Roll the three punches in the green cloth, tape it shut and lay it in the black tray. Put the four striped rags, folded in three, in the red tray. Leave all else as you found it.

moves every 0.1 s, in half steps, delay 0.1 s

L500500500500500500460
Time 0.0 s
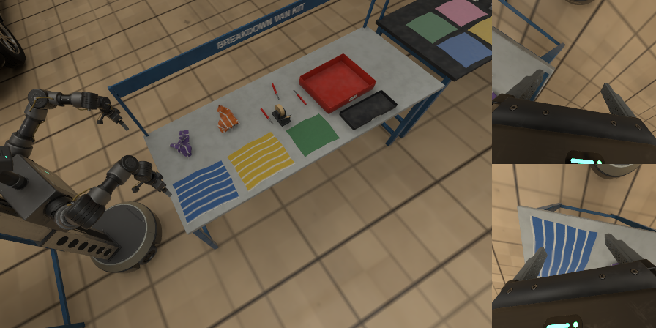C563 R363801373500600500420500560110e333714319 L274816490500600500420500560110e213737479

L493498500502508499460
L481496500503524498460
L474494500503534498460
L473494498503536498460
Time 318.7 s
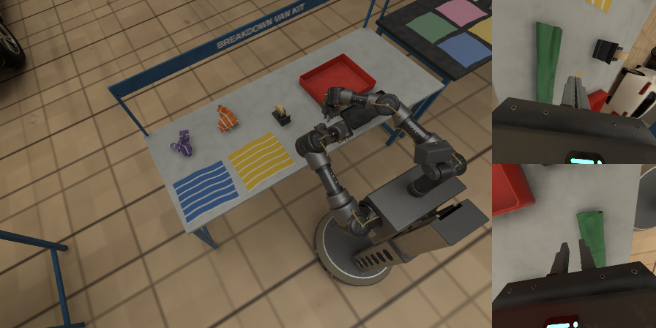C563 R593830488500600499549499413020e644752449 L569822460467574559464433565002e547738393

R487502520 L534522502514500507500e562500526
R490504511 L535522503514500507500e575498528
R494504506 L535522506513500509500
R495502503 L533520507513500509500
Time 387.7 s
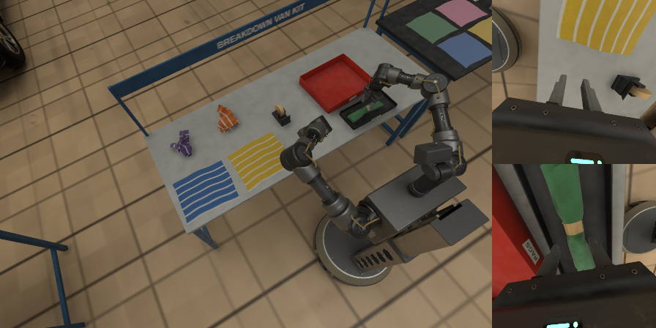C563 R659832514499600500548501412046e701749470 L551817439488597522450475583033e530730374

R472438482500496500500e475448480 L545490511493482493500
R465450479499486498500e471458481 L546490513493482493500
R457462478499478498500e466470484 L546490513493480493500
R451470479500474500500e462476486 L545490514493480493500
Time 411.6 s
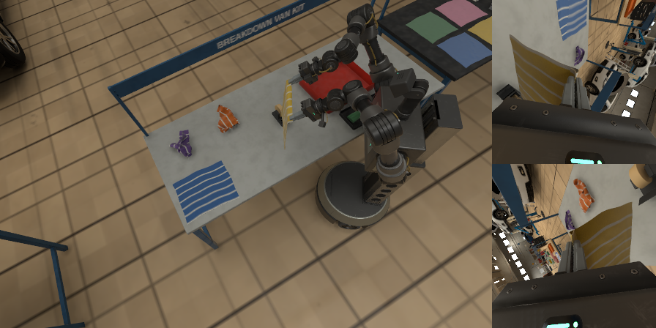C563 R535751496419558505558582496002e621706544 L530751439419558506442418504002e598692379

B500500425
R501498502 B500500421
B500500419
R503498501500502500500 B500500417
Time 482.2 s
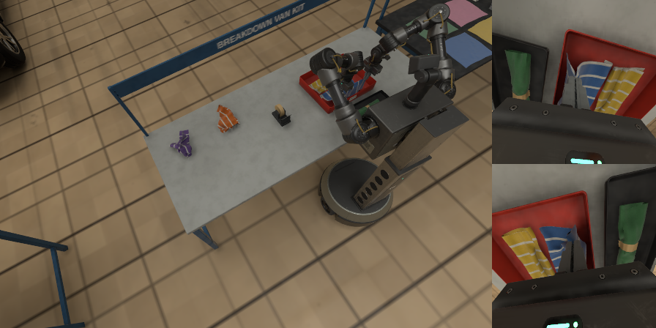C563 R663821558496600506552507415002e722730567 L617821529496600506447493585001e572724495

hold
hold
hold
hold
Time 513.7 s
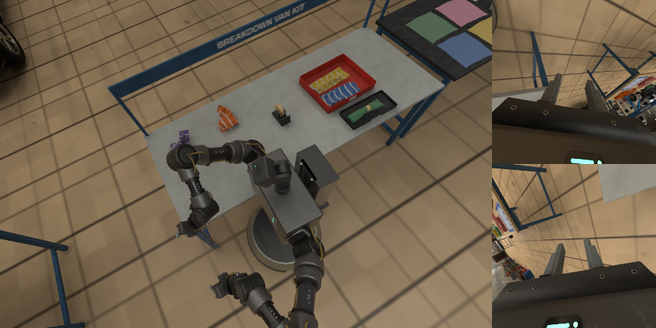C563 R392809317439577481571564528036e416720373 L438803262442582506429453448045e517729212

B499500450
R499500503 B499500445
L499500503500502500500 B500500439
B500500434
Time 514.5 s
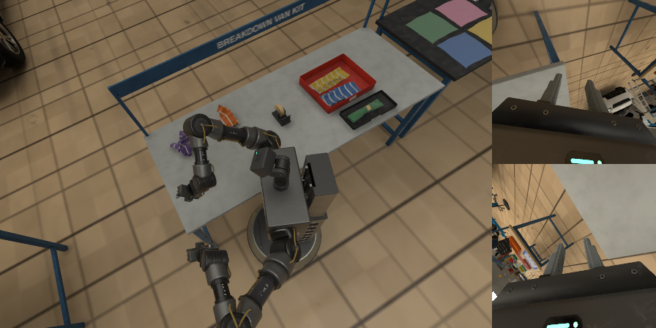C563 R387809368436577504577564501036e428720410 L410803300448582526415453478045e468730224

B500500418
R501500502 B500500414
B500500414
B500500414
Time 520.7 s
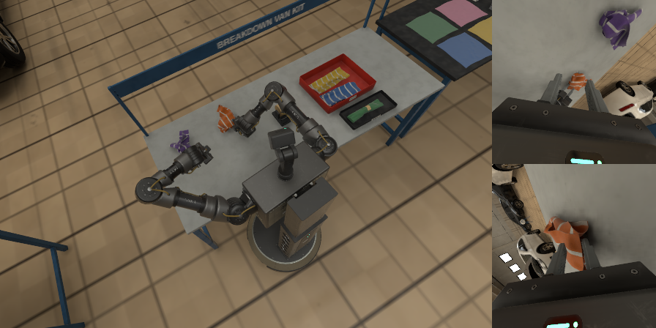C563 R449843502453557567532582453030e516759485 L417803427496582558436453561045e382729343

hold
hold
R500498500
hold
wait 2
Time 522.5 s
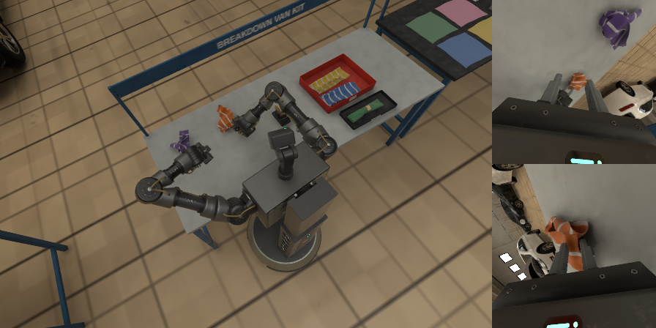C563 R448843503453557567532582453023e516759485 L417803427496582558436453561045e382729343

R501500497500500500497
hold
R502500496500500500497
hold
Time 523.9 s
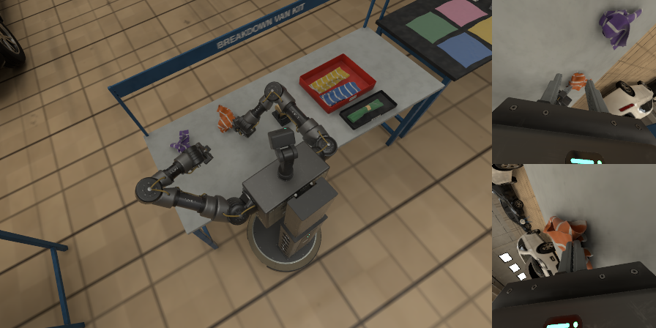C563 R449843502453557567532582453002e516759485 L417803427496582558436453561045e382729343

R500480500
R500468500
R500458500499502498500
R500450500e505458490
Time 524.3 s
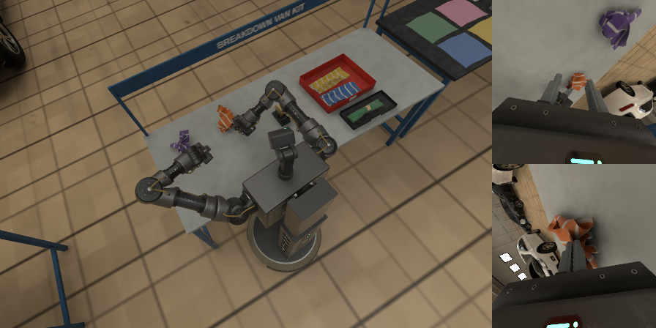C563 R449838502453557567532582453002e517757485 L417803427496582558436453561045e382729343

R502448499e508456490
R502446499503500498500e507456488
R503442501504500495500
R503438498505500492500
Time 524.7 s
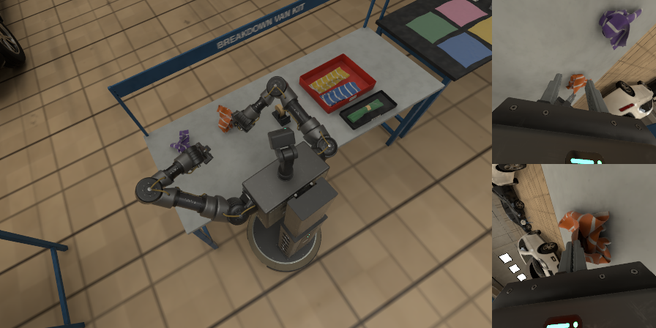C563 R449827502454557568533582454002e518748483 L417803427496582558436453561045e382729343

R505434497505500492500
R507430493505500492500e505440471
R510426493506502491500e503424457
R511424491506500491500e507426455
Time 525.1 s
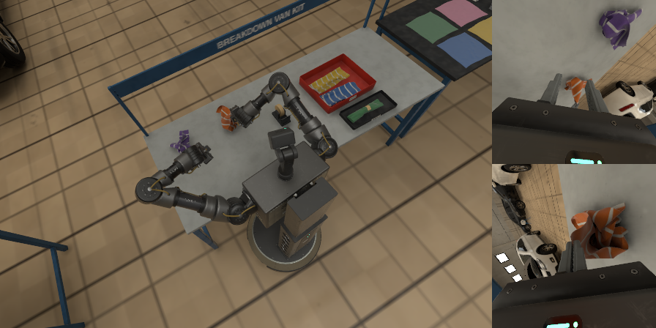C563 R450813501457557570538582456002e520737479 L417803428496582558436453561045e382729343

R511424488506500491500e514436462
R512426490505500492500e516432454
R512428490505500492500e517432449
R513428487506500491500
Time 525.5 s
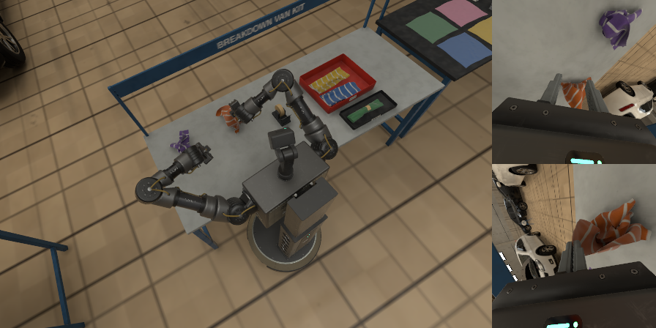C563 R453797499461557572542581460002e523722470 L417803428496582558436453561045e382729343

R513428487506500491500
R512430490505500492500e522454464
R511434491505500492500e520448449
R512436490505500492500e520454449
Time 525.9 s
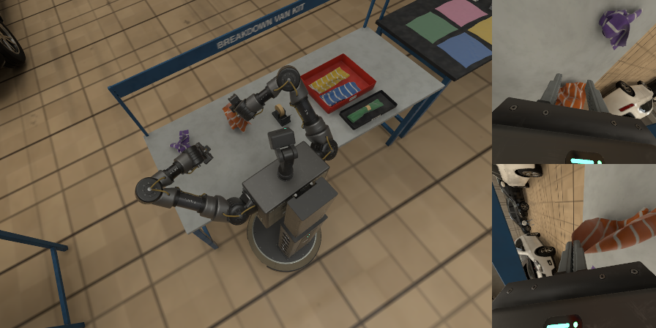C563 R455782496464556575547580463002e527711461 L417803428496582558436453561045e382729343

R513434487505500492500e522462460
R513436487505500492500e523468469
R514438489506500494500
R513440487506500494500
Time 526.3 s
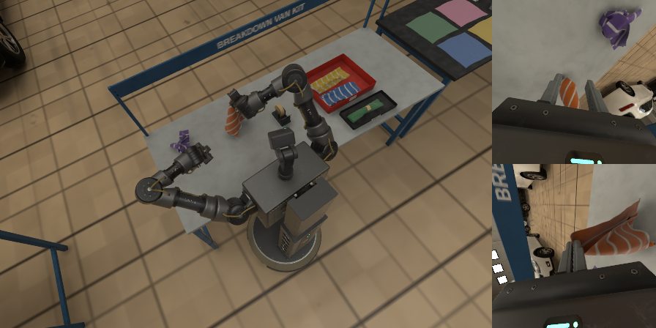C563 R458769494467555577552578466002e532703452 L417803427496582558436453561045e382729343

R513440487505502492500
R514440484505500492500
R514440484505500492500
R515442486506500494500e520474456
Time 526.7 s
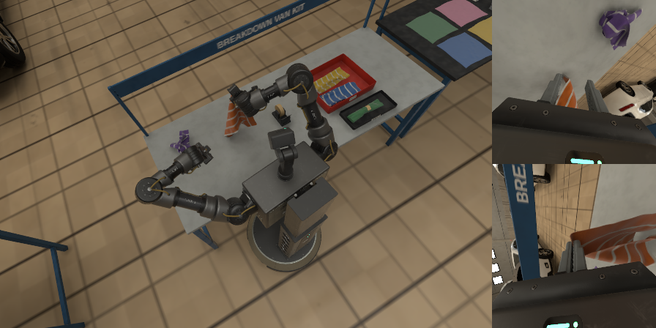C563 R461756491470554578556577468002e536697447 L417803427496582558436453561045e382729343

R515442486506500494500e520470439
R515442483505500492500e521472444
R514446481505500492500e516480459
R512456485504500495500
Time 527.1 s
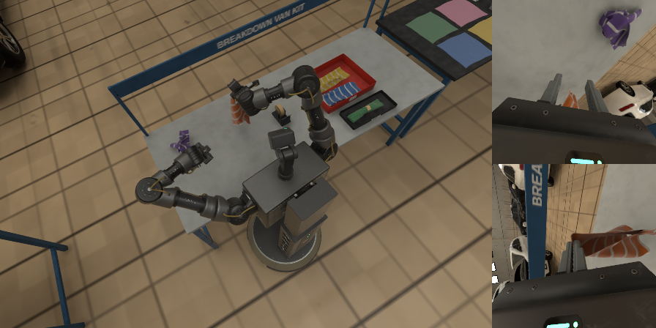C563 R464744487473553580559575471002e541692436 L417803427496581558436453561045e382729343

R509470492502500496500
R505484497
hold
hold
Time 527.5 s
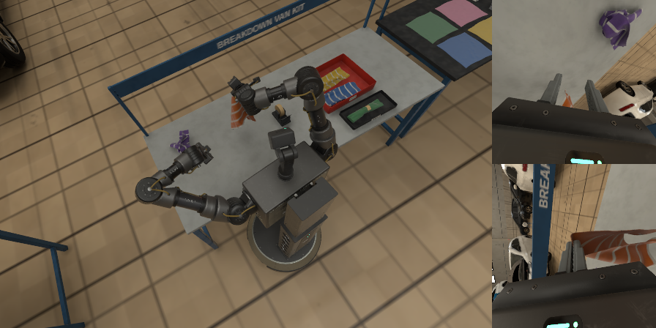C563 R466739486474552581561574472002e543690432 L418803427496582558436453561045e382729343

hold
hold
hold
R503500501
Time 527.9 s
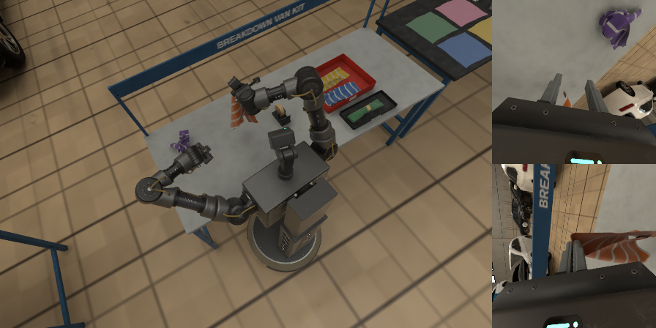C563 R465739486474552581561574472002e543690432 L417803427496582558436453561045e382729343

hold
hold
hold
hold
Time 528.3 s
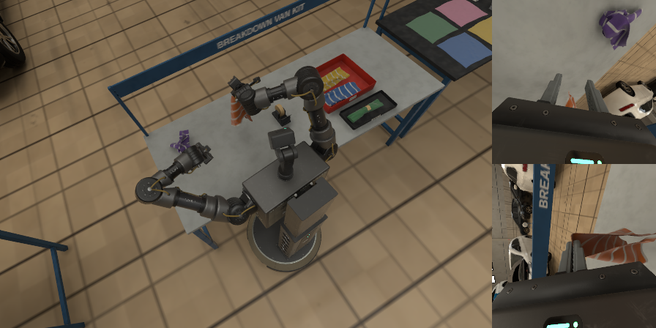C563 R466739486474552581561574472002e543690432 L417803427496582558436453561045e382729343

hold
hold
hold
hold
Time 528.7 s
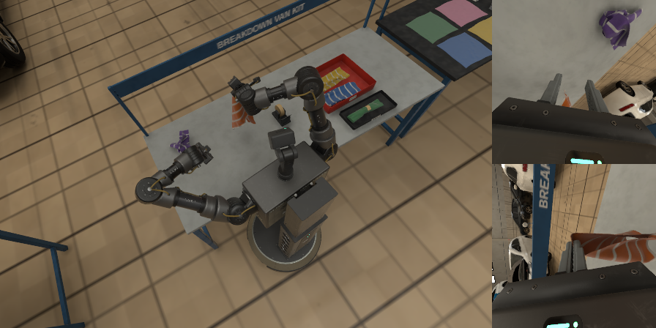C563 R466739486474552581561574472002e543690432 L417803427496582558436453561045e382729343

hold
hold
hold
hold
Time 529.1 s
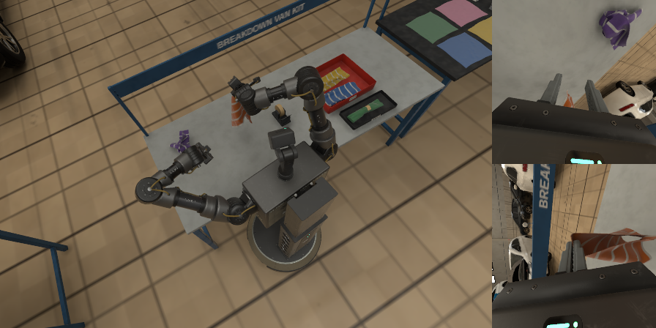C563 R466739486474552581561574472002e543690432 L417803427496582558436453561045e382729343

hold
hold
hold
hold
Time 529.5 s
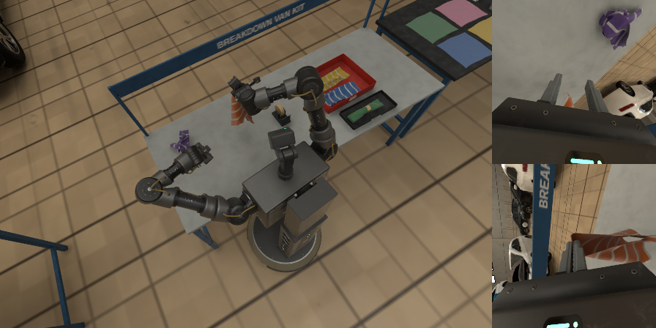C563 R466739486474552581561574472002e543690432 L417803427496582558436453561045e382729343

hold
hold
hold
hold
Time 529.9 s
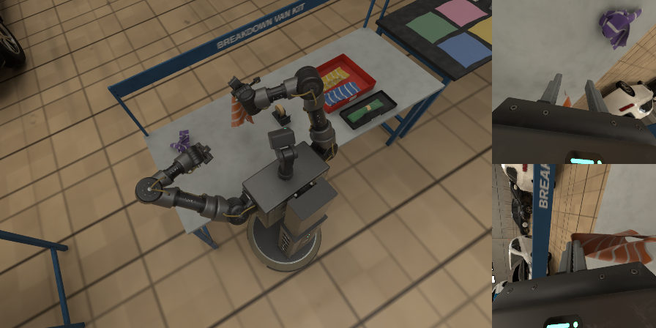C563 R466739486474552581561574472002e543690432 L417803427496582558436453561045e382729343

hold
hold
hold
hold
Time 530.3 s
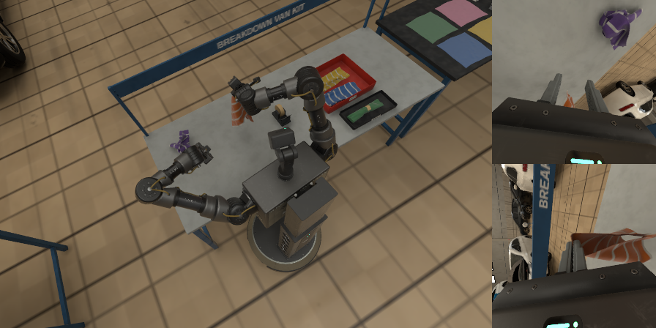C563 R466739486474552581561574472002e543690432 L417803427496582558436453561045e382729343

hold
hold
hold
hold
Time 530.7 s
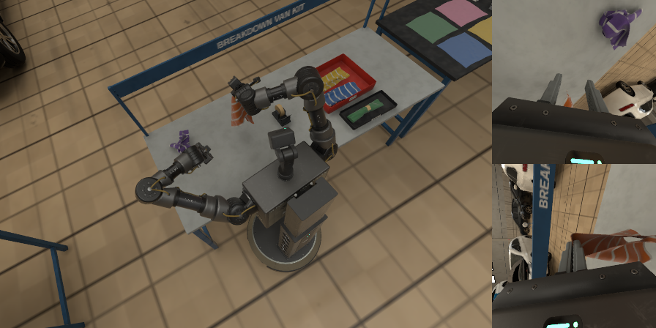C563 R466739486474552581561574472002e543690432 L417803427496582558436453561045e382729343

hold
hold
hold
hold
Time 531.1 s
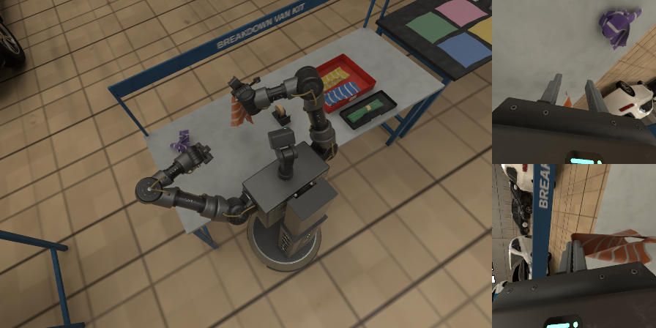C563 R466739486474552581561574472002e543690432 L417803427496582558436453561045e382729343

hold
hold
hold
hold
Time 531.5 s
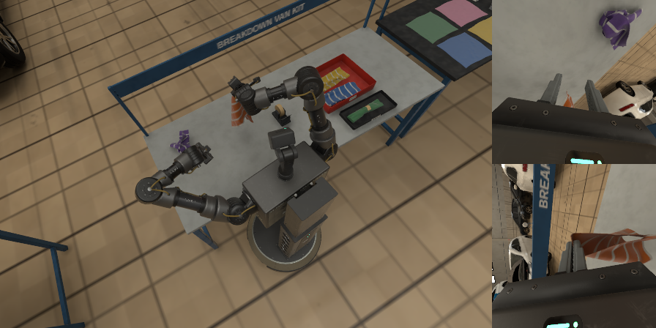C563 R466739486474552581561574472002e543690432 L417803427496582558436453561045e382729343

hold
hold
hold
hold
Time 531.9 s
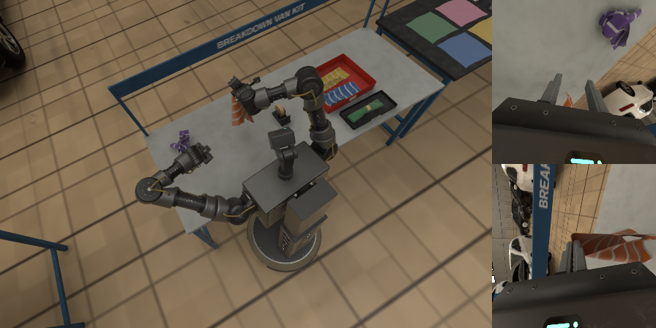C563 R466739486474552581561574472002e543690432 L417803427496582558436453561045e382729343

hold
hold
hold
hold
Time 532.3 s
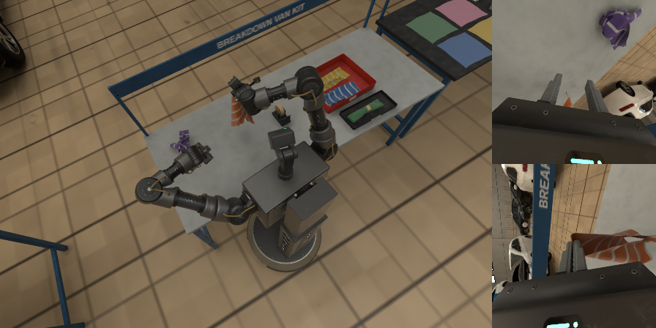C563 R466739486474552581561574472002e543690432 L417803427496582558436453561045e382729343

hold
hold
hold
hold
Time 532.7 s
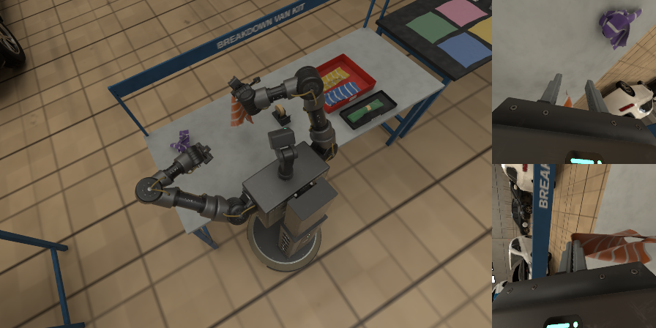C563 R466739486474552581561574472002e543690432 L417803427496582558436453561045e382729343

hold
hold
hold
hold
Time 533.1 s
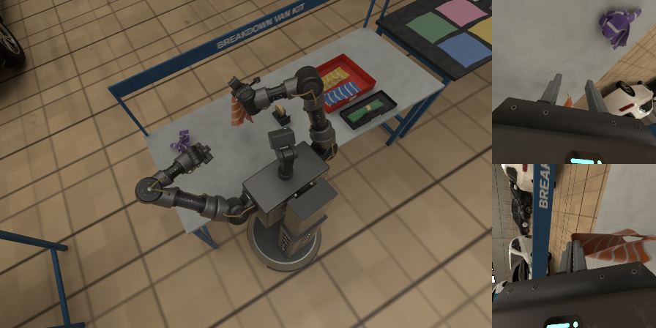C563 R466739486474552581561574472002e543690432 L417803427496582558436453561045e382729343

hold
hold
hold
R500500507504498495500 L509498511502498496500
R498500516505496490500 L519496521506494491500
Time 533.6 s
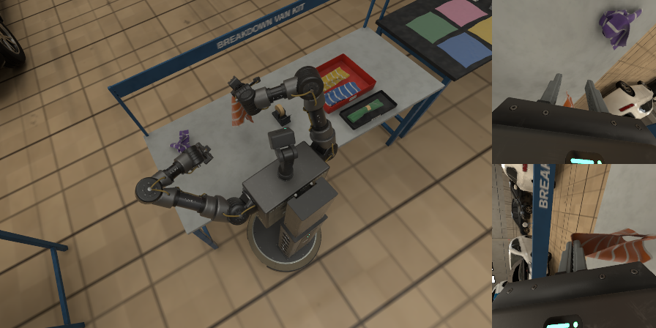C563 R466739486474552581561574472002e543690432 L417803427496582558436453561045e382729343

R496500524508492483500 L530494535510492486500
R496500531510490479500 L538492544512490482500
R496500534512488478500 L541490549513488480500
R496500534514488477500 L541490549515488479500
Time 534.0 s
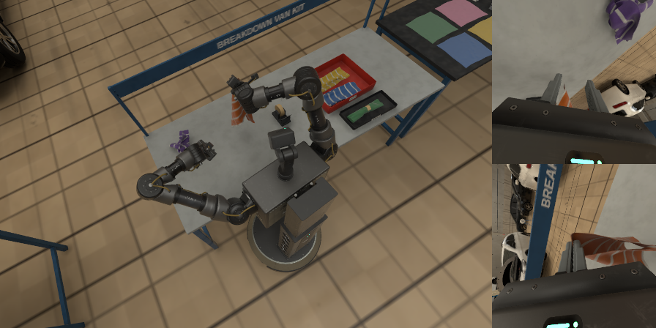C563 R465739490476550583570568479002e541691433 L423802434499578563429455555045e383730348

R495500532514488477500 L540490548515488479500e508504538
R495500532513488475500 L540490548515488479500e512502540
R496498534511490476500 L540490548515488479500e511504543
R496498534512490478500 L543490548516488480500e510508546
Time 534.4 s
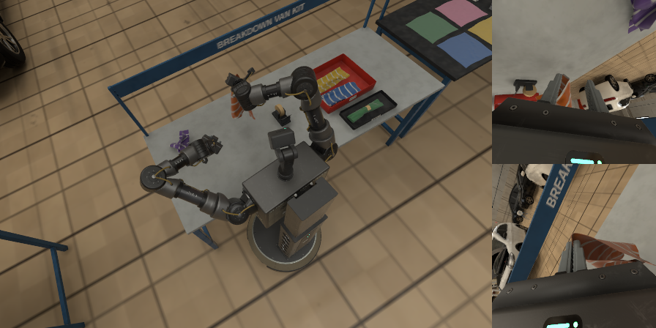C563 R464739497477547585582556492002e539692435 L431800445504571570418462543045e384730357

R496500534512488478500 L541490549516488480500e511508547
R496500534512488478500e493512526 L540490548515488479500e513508546
R495498532512488478500e491512527 L540490548515488479500
R496500534513490475500e491512520 L541490549515490479500
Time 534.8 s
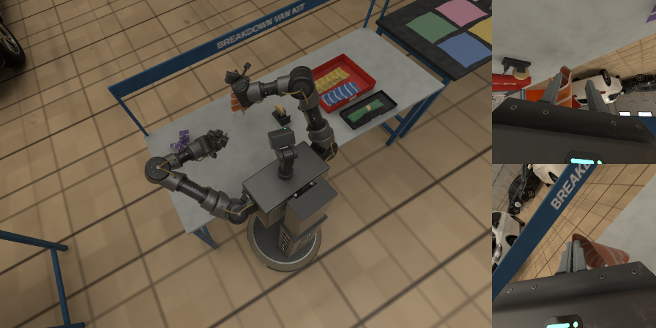C563 R463739504477543587591542503002e537694438 L440798455508562578410471532045e387732367

R496500534513490475500e491512520 L540490548514490481500
R495498532514488477500e495514529 L539488546516488480500
R495498532512488478500 L539488546515488479500
R496500534511488476500 L539488549515488479500
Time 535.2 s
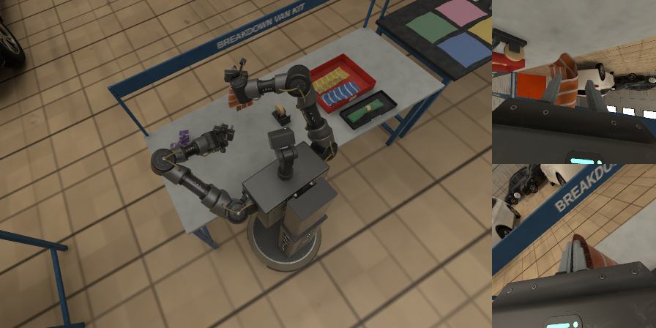C563 R461739511478539589596525513002e535696443 L448796465509552585404482521045e391734378

R495500532513488475500e495512522 L539490549516488480500
R493500530512490478500e496516531 L536490546514488481500
R496500527510492482500 L534492538511490484500
R499500520507494486500 L525492527509492487500
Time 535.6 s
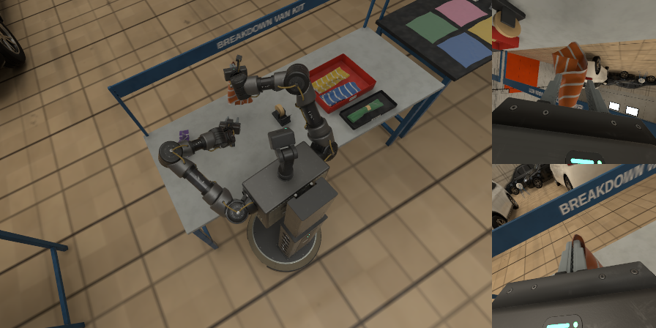C563 R460739518477536590597507522002e534699448 L456793475508542591401495512045e397737388

R499498510 L513496513
hold
hold
hold
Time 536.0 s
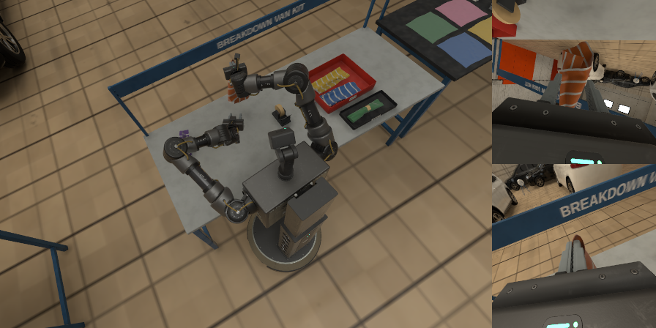C563 R460739521476534591597500525002e534700449 L459792479507538592400500508045e400738393

hold
hold
hold
hold
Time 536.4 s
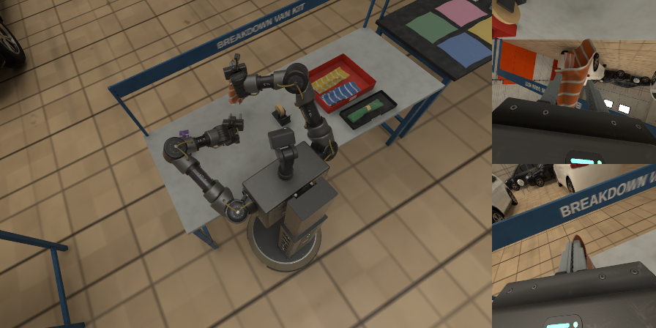C563 R460739521476534591597500525002e534700449 L459792479507538592400500508045e400738393

hold
hold
hold
hold
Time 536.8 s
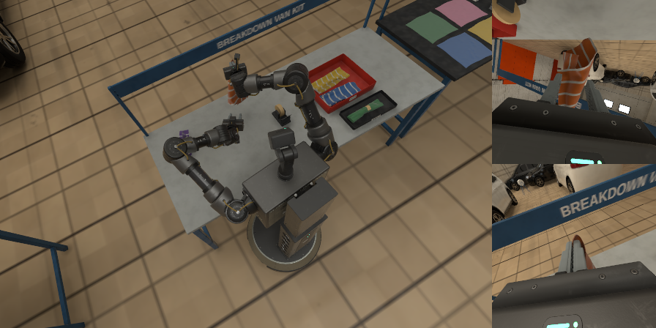C563 R460739521476534591597500525002e534700449 L459792479507538592400500508045e400738393

hold
hold
hold
hold
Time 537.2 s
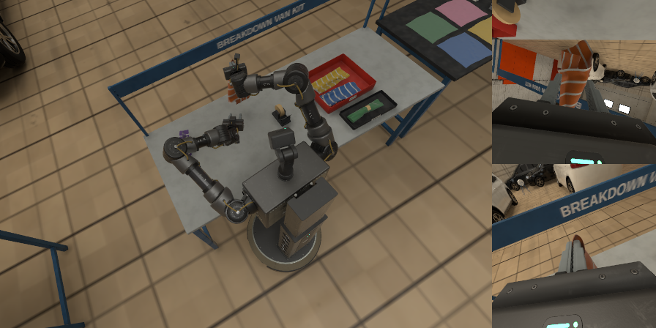C563 R460739521476534591597500525002e534700449 L459792479507538592400500508045e400738393

hold
hold
hold
hold
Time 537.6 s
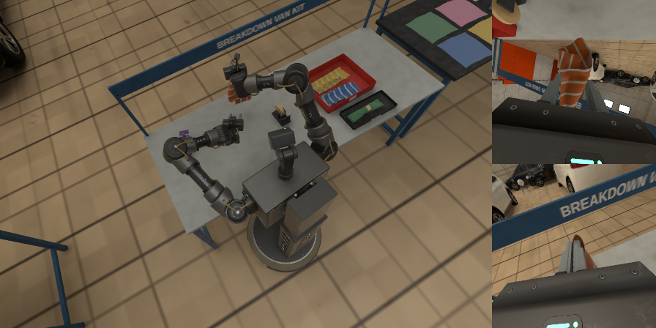C563 R460739521476534591597500525002e534700449 L459792479507538592400500508045e400738393

hold
hold
hold
hold
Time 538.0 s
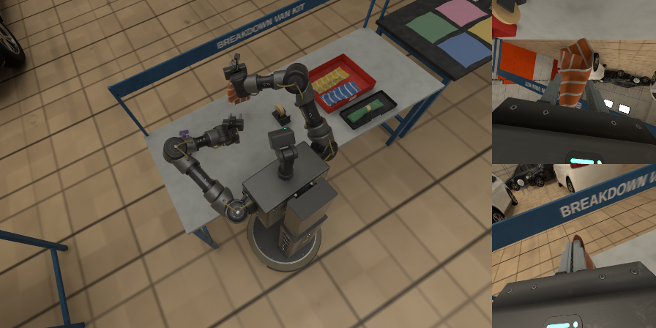C563 R460739521476534591597500525002e534700449 L459792479507538592400500508045e400738393

hold
hold
hold
hold
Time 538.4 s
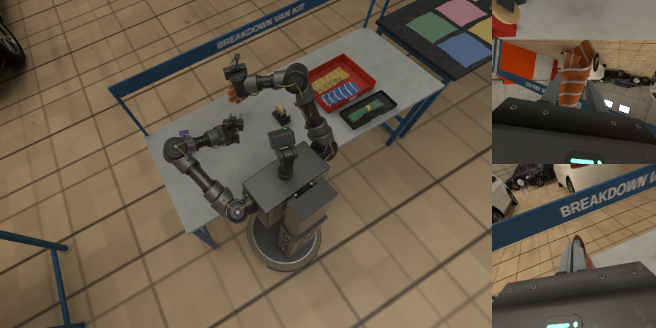C563 R460739521476534591597500525002e534700449 L459792479507538592400500508045e400738393

hold
hold
hold
hold
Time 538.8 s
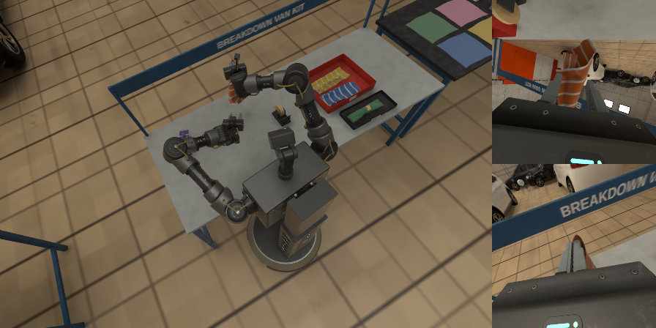C563 R460739521476534591597500525002e534700449 L459792479507538592400500508045e400738393

hold
hold
hold
hold
